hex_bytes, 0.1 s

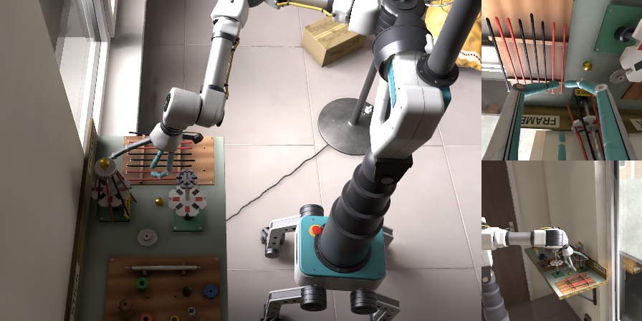R -162 1419 858, -31 95 -3, -38 -15 -91, 88, tips 0 -13 199, 11 6 199, -108 63 186. Base. Camera 1493, 5 84 53, 100 -6 0

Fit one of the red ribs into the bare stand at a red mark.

8067F983D8067F68117F6800800800800800800800800800800800800
